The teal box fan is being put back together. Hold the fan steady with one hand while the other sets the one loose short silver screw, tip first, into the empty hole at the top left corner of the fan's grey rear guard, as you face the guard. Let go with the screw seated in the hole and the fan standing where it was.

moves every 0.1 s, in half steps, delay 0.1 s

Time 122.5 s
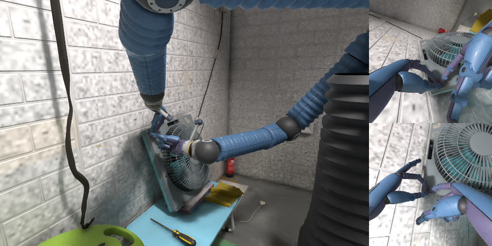C514 R466567460405471509494547588047t516512647i530618642m505531567r491529561e619572497 L463566476458587528458509410058t523456646i523436643m504330620r483340615e493469332

Rt499493497
Rm500499500
Rt500499498
Rt500505502
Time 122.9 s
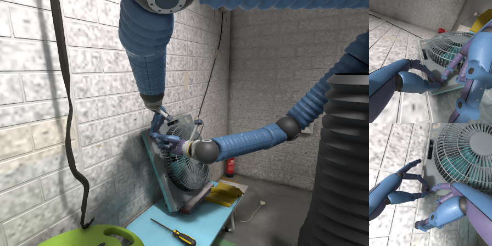C514 R466568460405471509494547588054t515505645i530617642m505530567r491529561e619572497 L462567476458587528458509410058t523456646i523436643m504330620r483340615e493469332

Rt500505503
hold
Rt501505500
R501498503t501505500 L502498501
R502498501t501505500 L502500501
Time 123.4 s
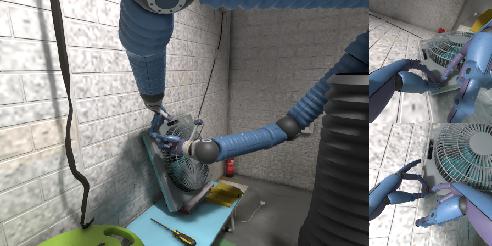C514 R466568460405471509494547588047t516511647i530617642m505530567r491529561e619572497 L462567476458587528458509410058t523456646i523436643m504330620r483340615e493469332

R502498501t501505501 L501500503e499502510
Rt501505501
Rt500503500
R502498501t499495499
